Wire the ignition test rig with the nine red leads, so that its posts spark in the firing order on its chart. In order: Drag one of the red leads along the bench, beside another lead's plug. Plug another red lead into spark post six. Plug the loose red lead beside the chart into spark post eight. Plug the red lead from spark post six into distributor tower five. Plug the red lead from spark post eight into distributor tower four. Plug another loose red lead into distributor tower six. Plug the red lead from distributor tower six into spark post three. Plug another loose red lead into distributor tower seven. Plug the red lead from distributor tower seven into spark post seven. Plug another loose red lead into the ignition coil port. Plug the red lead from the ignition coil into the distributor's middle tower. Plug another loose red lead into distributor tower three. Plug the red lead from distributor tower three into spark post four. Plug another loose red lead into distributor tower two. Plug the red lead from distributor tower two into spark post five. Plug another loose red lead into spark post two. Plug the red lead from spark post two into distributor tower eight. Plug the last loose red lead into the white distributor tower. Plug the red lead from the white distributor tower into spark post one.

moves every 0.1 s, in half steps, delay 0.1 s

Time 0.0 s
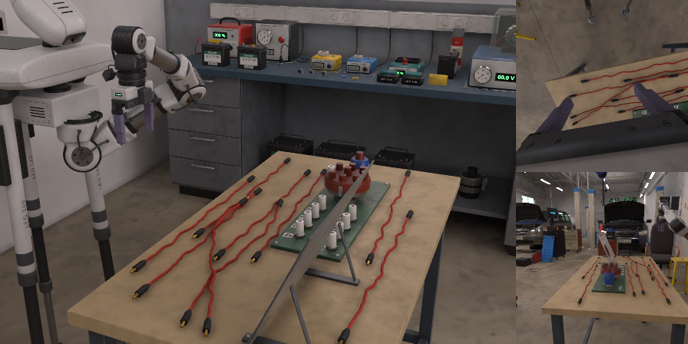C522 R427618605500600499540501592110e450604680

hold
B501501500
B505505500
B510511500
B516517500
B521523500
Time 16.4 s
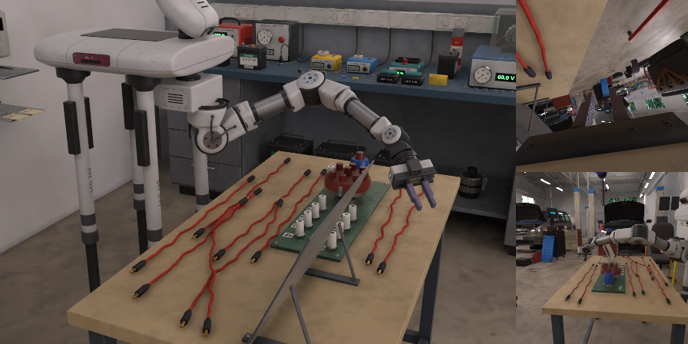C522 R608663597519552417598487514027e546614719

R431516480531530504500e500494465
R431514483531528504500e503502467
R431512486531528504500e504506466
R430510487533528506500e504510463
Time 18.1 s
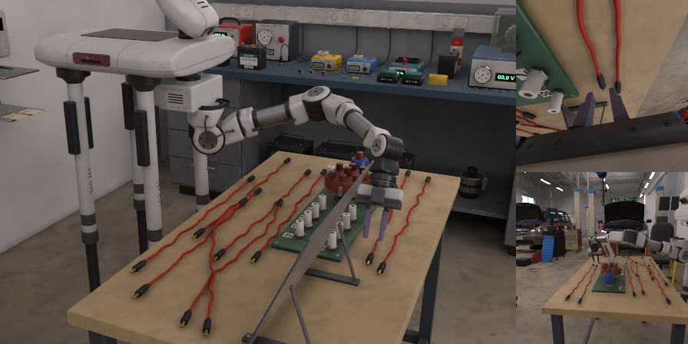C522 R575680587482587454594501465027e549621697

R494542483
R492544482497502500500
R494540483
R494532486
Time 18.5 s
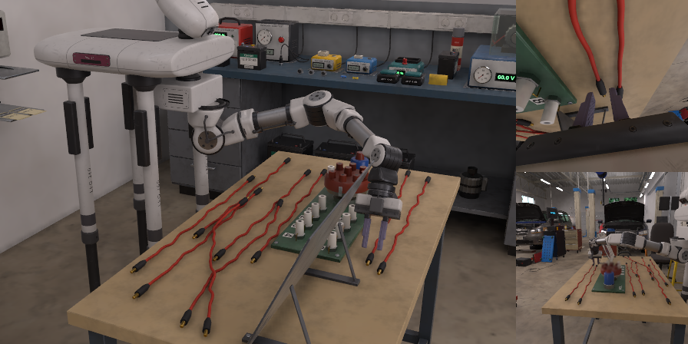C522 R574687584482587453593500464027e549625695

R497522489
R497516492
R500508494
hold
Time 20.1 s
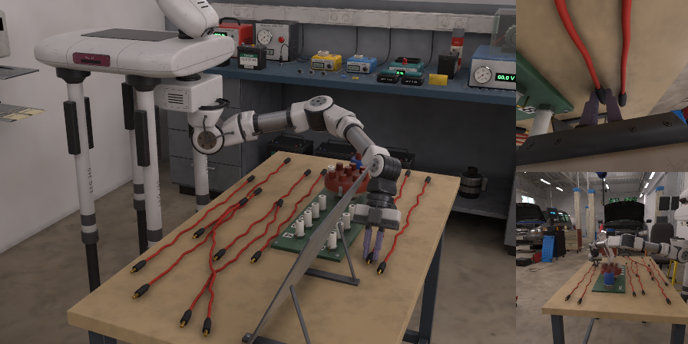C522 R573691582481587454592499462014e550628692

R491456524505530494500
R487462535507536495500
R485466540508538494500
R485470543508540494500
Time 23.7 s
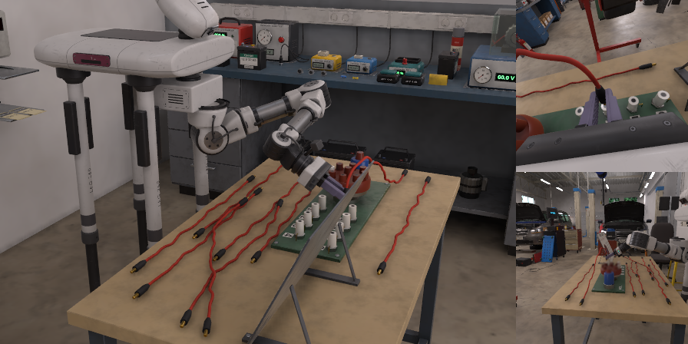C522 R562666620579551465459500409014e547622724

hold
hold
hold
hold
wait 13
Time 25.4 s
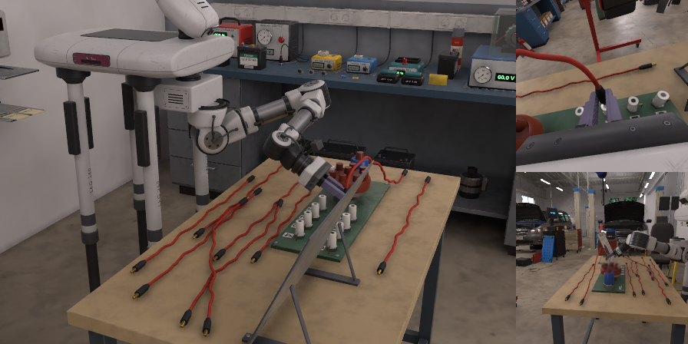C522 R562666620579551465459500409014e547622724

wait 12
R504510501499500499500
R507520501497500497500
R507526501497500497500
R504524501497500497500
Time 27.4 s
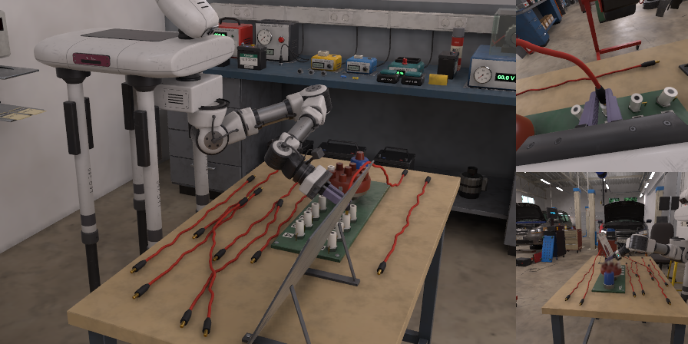C522 R563672621580548464459499409014e549626724

R501522499
R501524499
R501524501
R503528500
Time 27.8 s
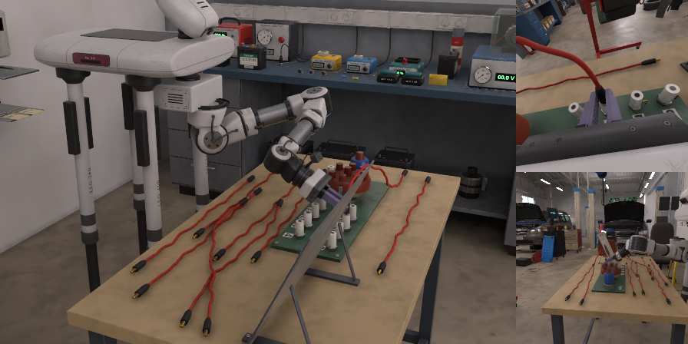C522 R563674621581547464460499408014e549627723

R503528500
hold
R503510500
R503498500
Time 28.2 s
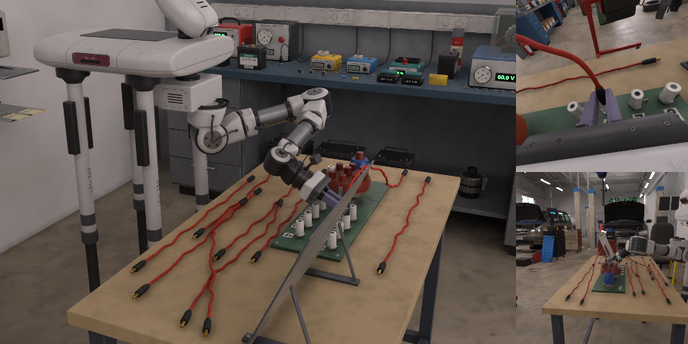C522 R563675621581546464460499409014e550629723

R503496500
hold
hold
hold
hold
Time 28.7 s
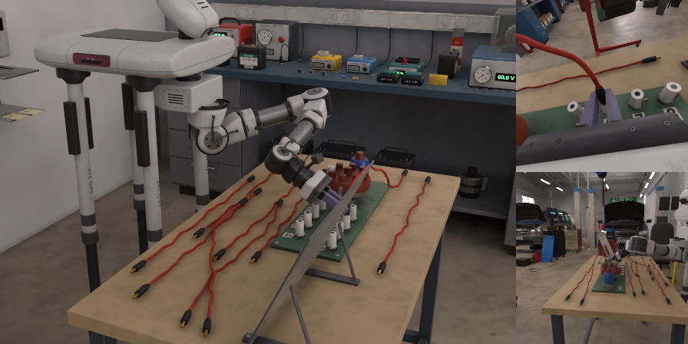C522 R563675621579549464459499409014e549628724

R500500500500500500500
hold
hold
hold
R500500500500500500513
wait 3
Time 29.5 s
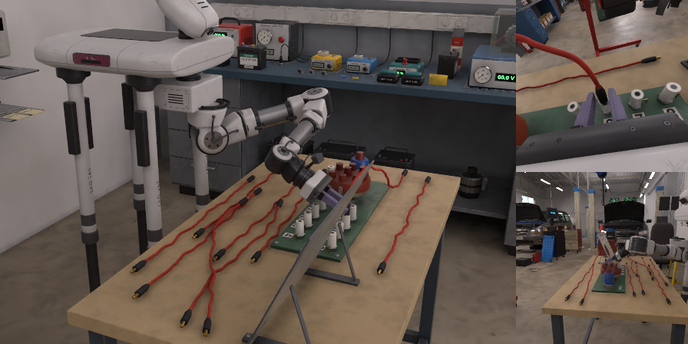C522 R563675621579549464459499409027e549628724

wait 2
R494498503502498504500
R489494506503494511500
R483492509505490521500
R479492511505486527500
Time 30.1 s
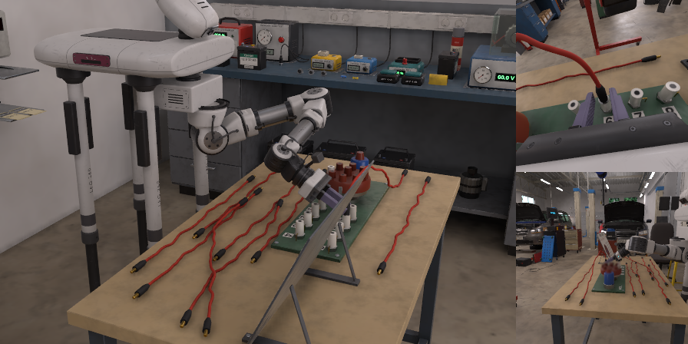C522 R562675621578552466461498408027e549628724

R474492514507486534500
R471490514507484536500
R476484505509484538500
R481478497510484536500
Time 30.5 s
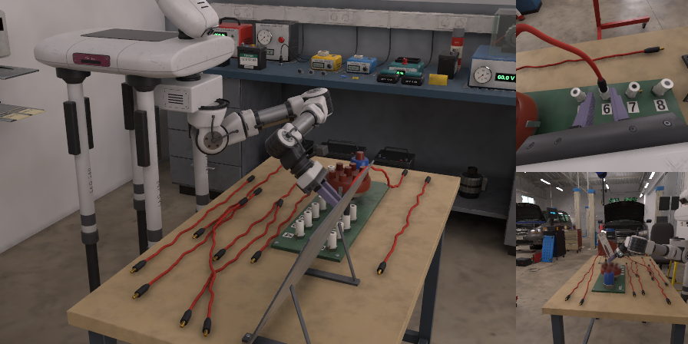C522 R557673624568569475471494405027e549628722

R490468488510484536500
R495462482509482538500
R498460476509482538500
R498460476509482538500
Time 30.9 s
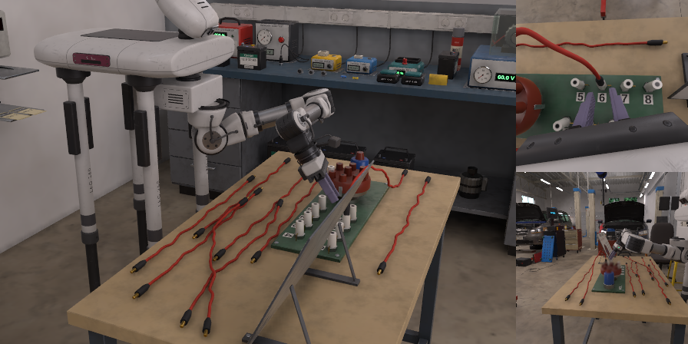C522 R555667622550586487483494402027e550626716

R500462476507482536500e491466459
R506464473504482537500e489462462
R513468468503480535500
R518472465500478535500
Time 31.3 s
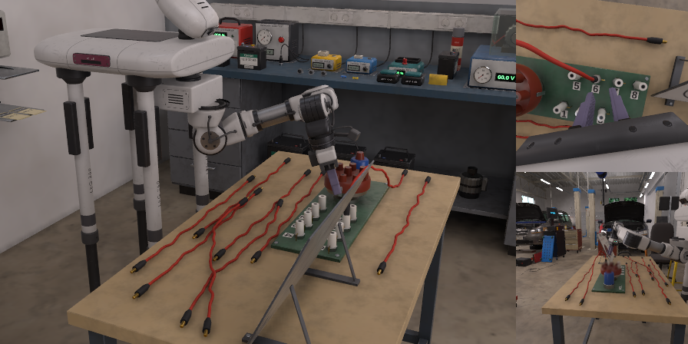C522 R555660617527596496497496400027e549621707

R525478464499478534500
R530482462497476533500
R535486459496476531500
R541492456496474531500e492504447
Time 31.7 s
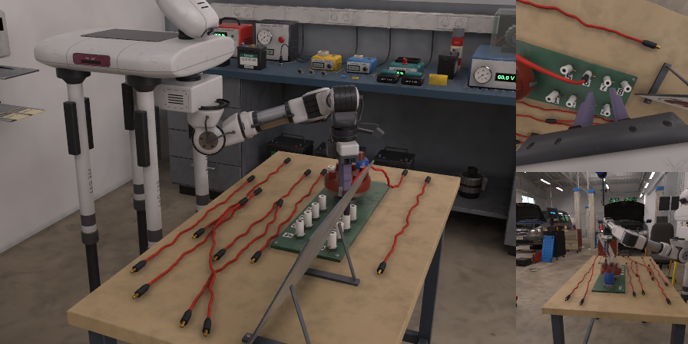C522 R560655610503600497513497401027e549622697

R545494454494472530500e488498448
R545496454493470529500e488502445
R540502453490468526500
R536512452490466523500
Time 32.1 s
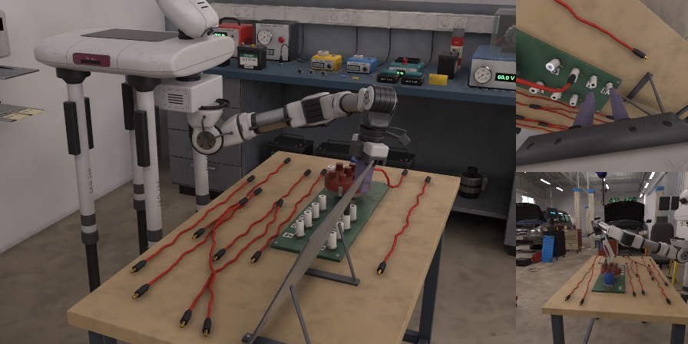C522 R568653601482598492532498405027e547623686

R531520452489464517500
R525528452491464513500
R519536455491462510500
R515542457492460509500
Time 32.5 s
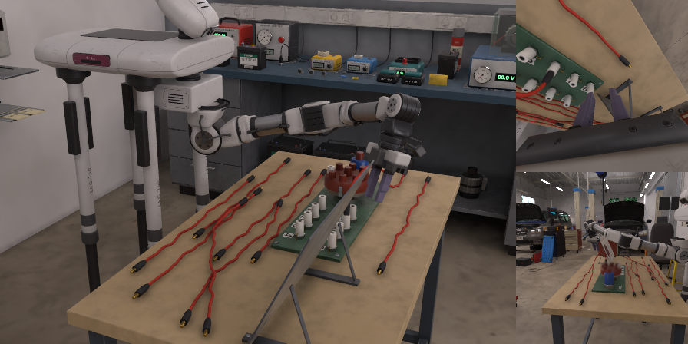C522 R574657592472594480554498416027e546627677

R511548458490460507500
R511552458490460507500
R514556461490460507500
R513558463490462507500
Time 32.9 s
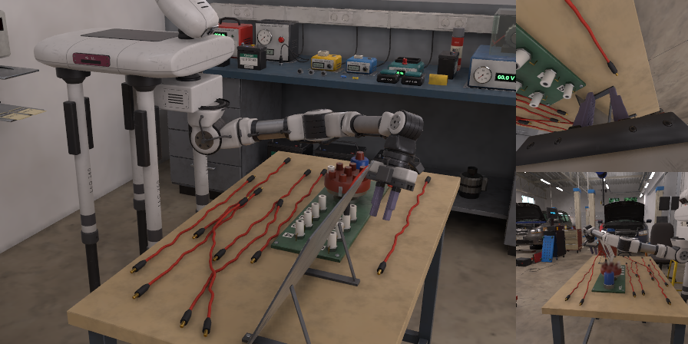C522 R577666583473591467575498434027e547633678

R510554468492466506500
R507546474493472507500
R506534484496480504500
R504524490497488503500
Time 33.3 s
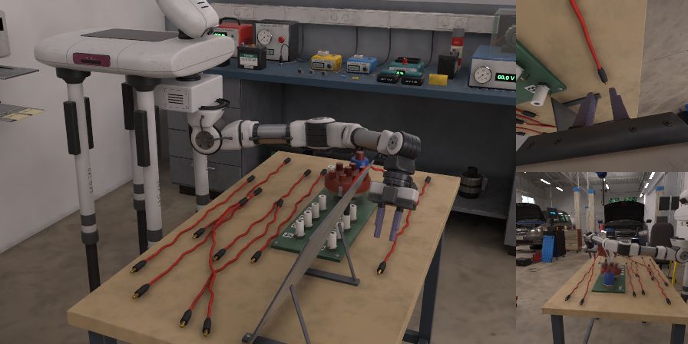C522 R579677577478587457588499453027e549640680

R503510494497494500500
R500502497
hold
hold
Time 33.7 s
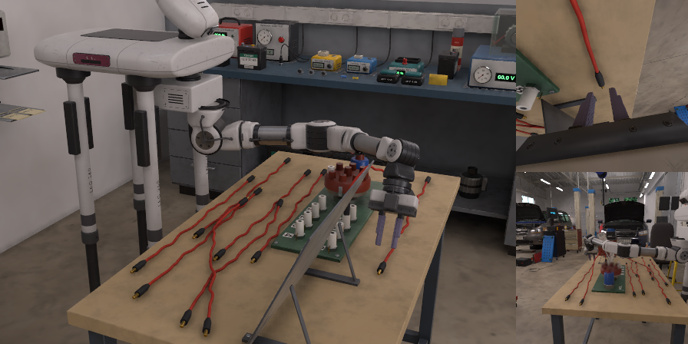C522 R580680575480586454591500459027e550642681

hold
R498514496
R495528493500498500500
R494544489
R494546489
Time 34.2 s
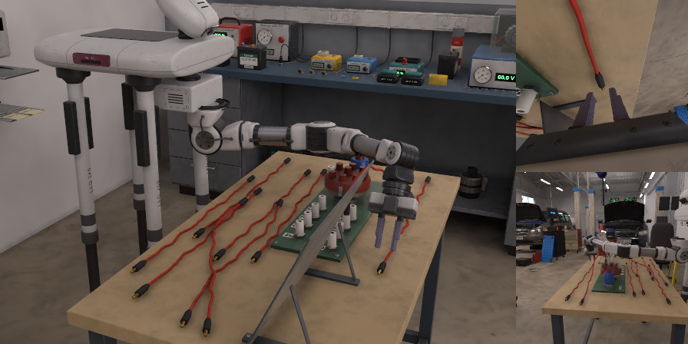C522 R580682575480586454591499459027e550643681

R492542488500498500500
R494534489
R495524490
R497516492
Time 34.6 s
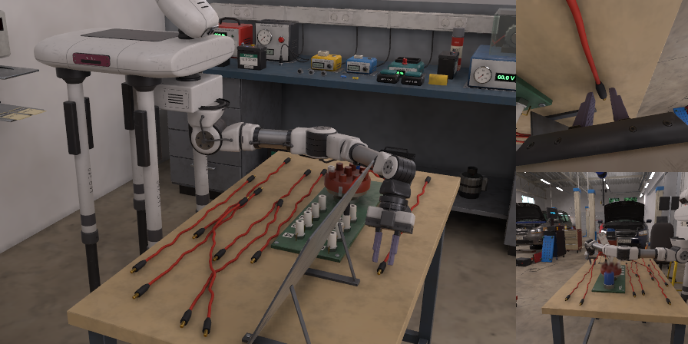C522 R578691572480586454592500460027e549647680

R497508494
hold
hold
R500500500500500500473
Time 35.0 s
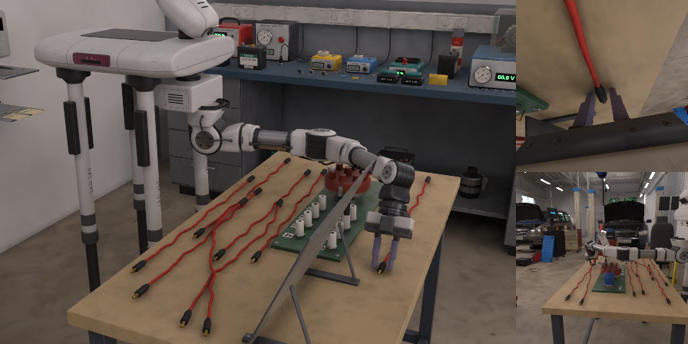C522 R578693571480586454592500460027e549648679

hold
hold
hold
hold
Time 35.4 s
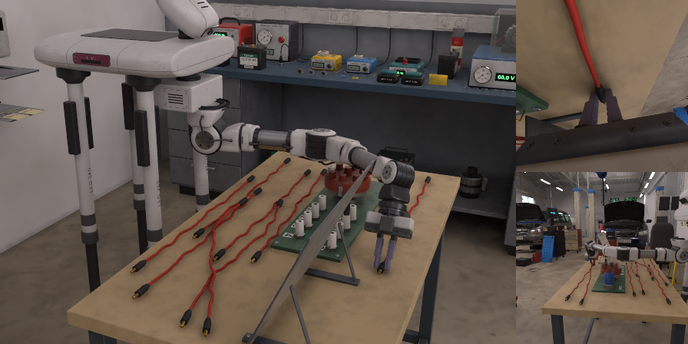C522 R578693571480586454592500460014e549648679

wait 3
R500484503506504497500
R499466504510510493500
R491450513514516488500
R481450526518520484500
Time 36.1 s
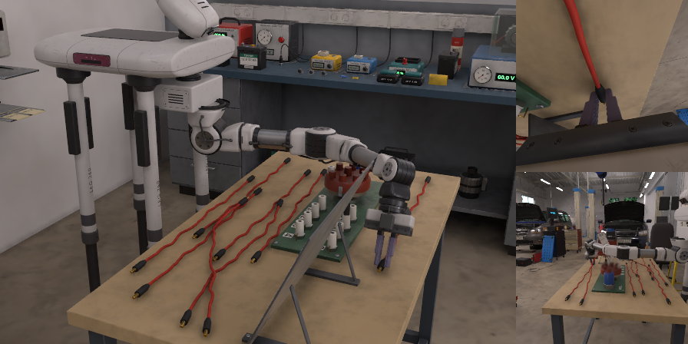C522 R578690571481588457591499458014e549646677

R472450539522522482500
R465452550523526481500
R463454553525528479500
R463454553525528479500
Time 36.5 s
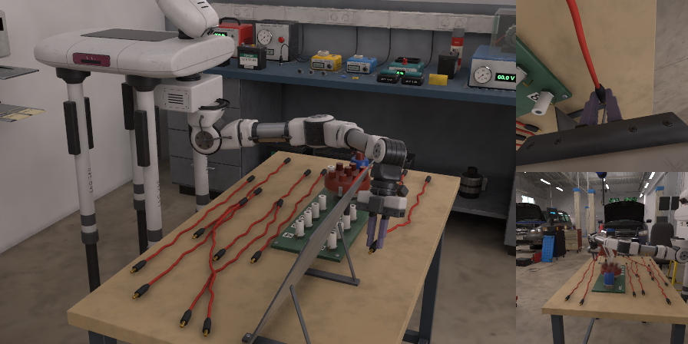C522 R572680578486595471583495444014e548636678

R461454551526526480500
R461452551526526480500
R462452550525526479500
R464454548525526479500
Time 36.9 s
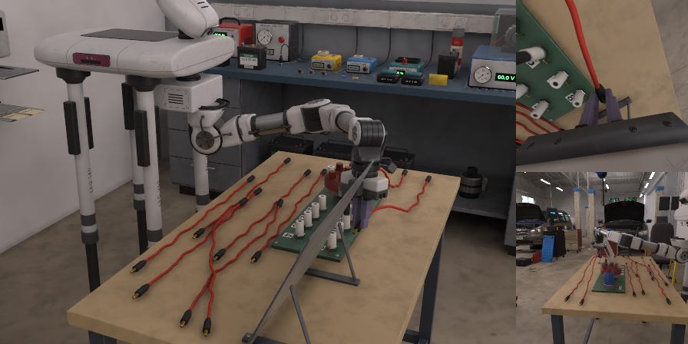C522 R565671588497599490570495429014e546625681

R468460541524526476500
R470468532524524476500
R475478521523522472500
R481486512521520471500
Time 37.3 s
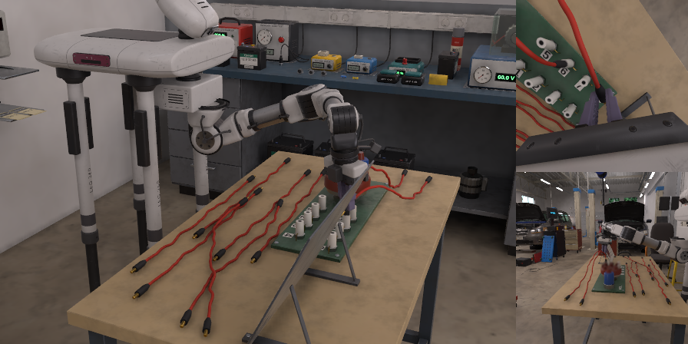C522 R558662596512599505555497417014e543615683

R486492501518518468500
R490498493517518467500e480482471
R491502489514520467500
R493506490510524468500
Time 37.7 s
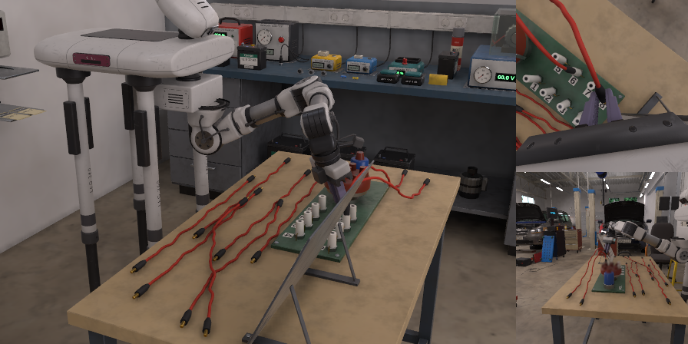C522 R555661597534593515544499410014e539609679

R495504493507530471500e501504499
R497502494503532476500e510512509
R497504494501534479500e515514519
R497504494498536479500e520520526
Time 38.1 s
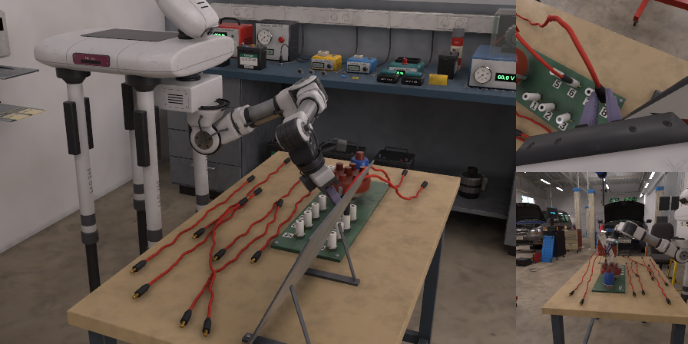C522 R553661596554583511525497403014e539609677

R495504493498538482500
R497504494498538482500e516510533
R497504494498538482500e518520533
R496506496498538482500e523528534
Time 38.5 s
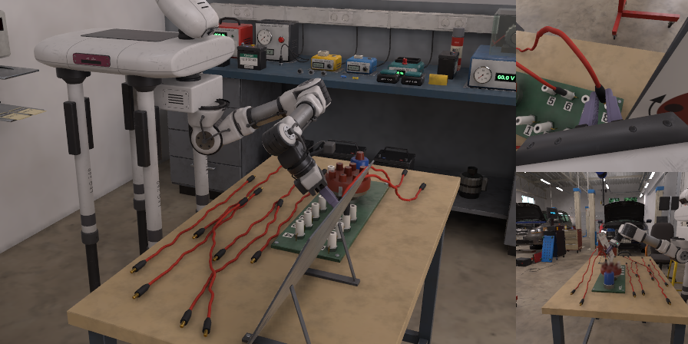C522 R553662594566575495499494400014e542612683

R497508494498536482500e521528536
R494508495498536482500e523536534
R493512493496538483500e520534537
R493512493496538483500e515518543
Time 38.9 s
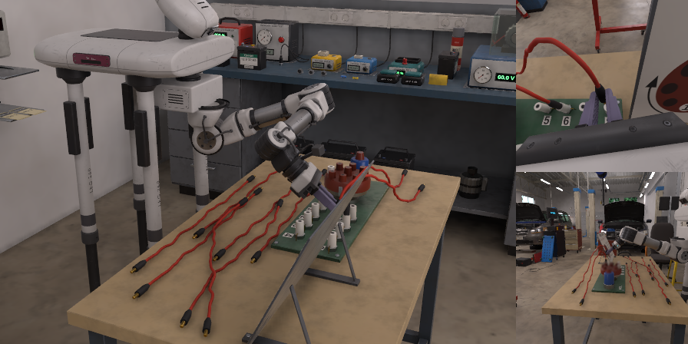C522 R552663593572566476473494404014e546618690

R494512495498536482500e510508545
R493512493498536482500e507508542
R494512495498532485500e506506538
R494510497498526487500
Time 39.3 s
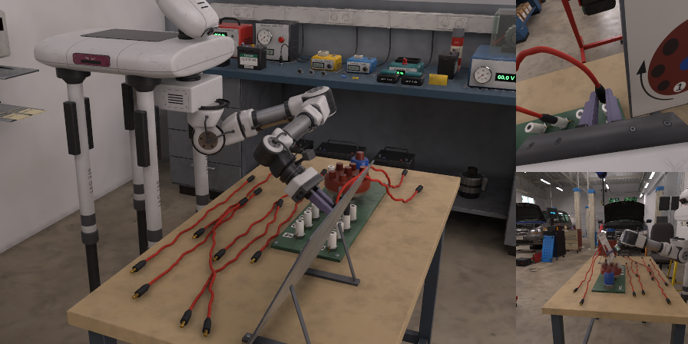C522 R550665592570556456449497414014e549621698

R494506497500518492500
R496506499500512494500
hold
hold
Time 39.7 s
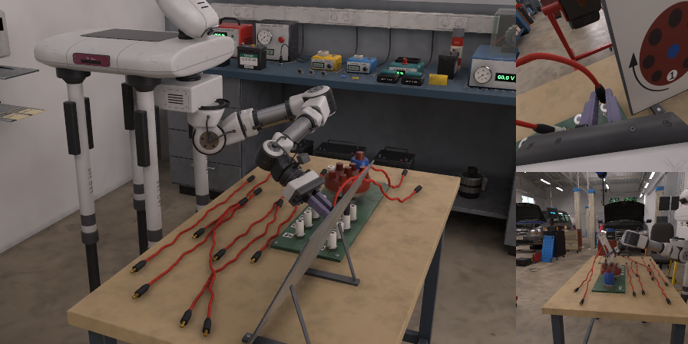C522 R549667591567551446438500422014e549622703

hold
hold
hold
hold
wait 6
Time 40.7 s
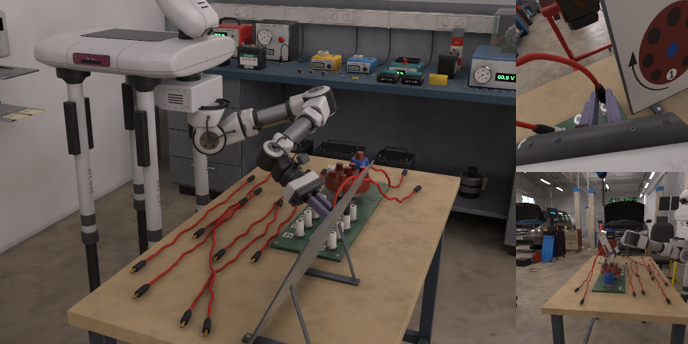C522 R549667592567550446437500422014e549622703

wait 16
R503514503
R504526504
R504530504
R501524501
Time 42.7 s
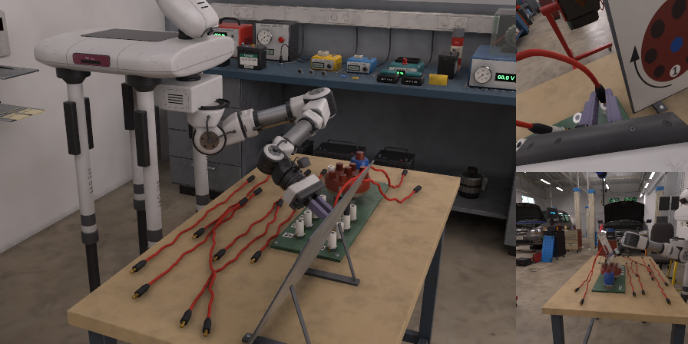C522 R550670592567550446437500422014e550623703

R500520500
R499524499
R500532500
R504534498
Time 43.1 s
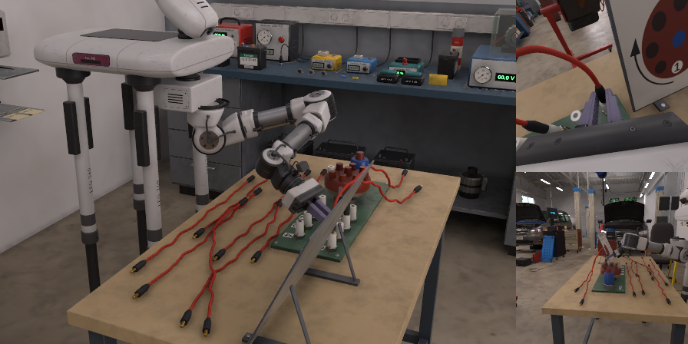C522 R550673592568549445437500422014e550626703

R503528500
R503530497
R503526497
hold
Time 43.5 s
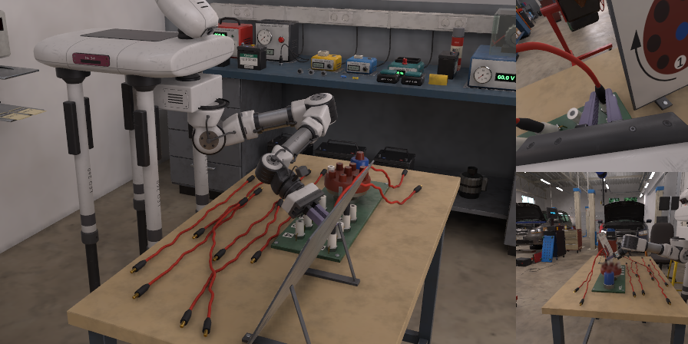C522 R550675592568548445437500422014e551628703

R504514498
R504502498e497488503
R504500498
hold
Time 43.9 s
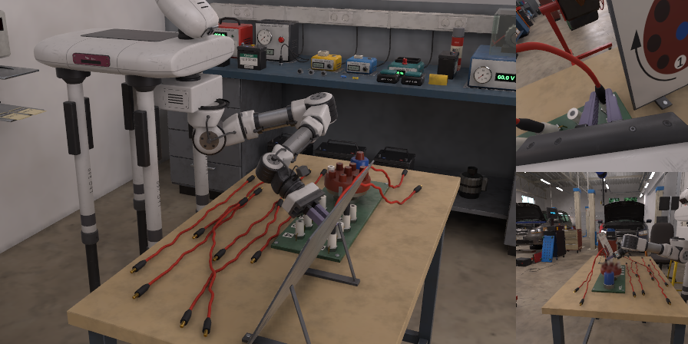C522 R550675592567550445437500422014e551627703

hold
hold
hold
hold
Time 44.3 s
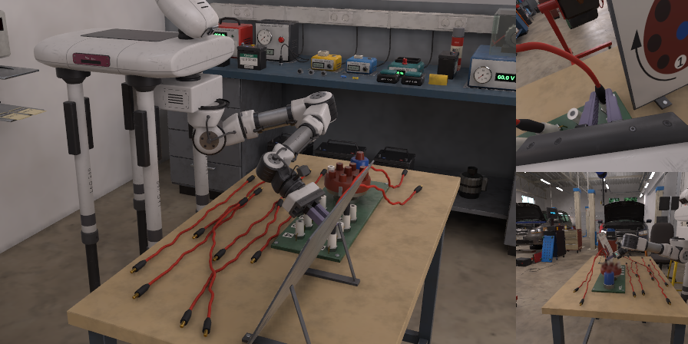C522 R550675592567550446437500422014e550626703

R501500499500500500513
hold
hold
hold
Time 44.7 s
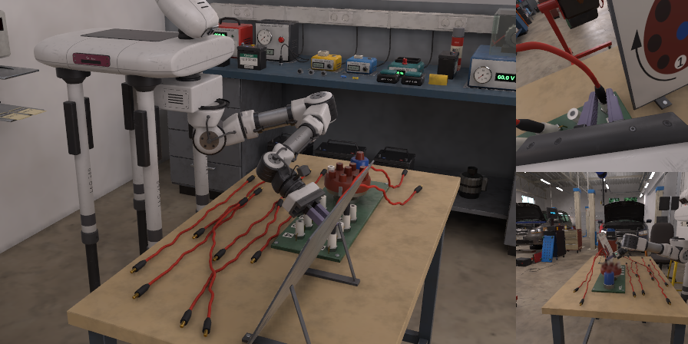C522 R550675592567551446437500422024e551626703

hold
hold
hold
hold
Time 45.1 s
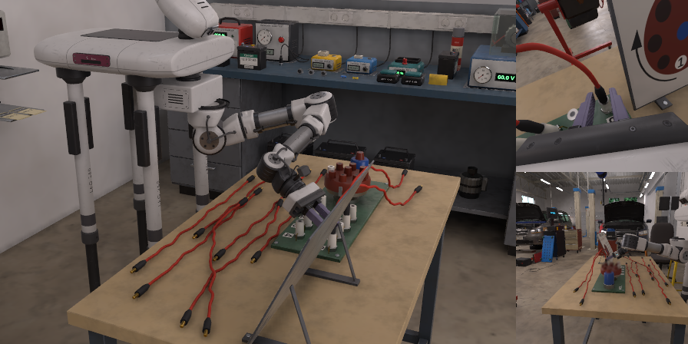C522 R550675592567551446437500422027e551626703

hold
R491490510
R480482525501502501500
R478474545507504507500
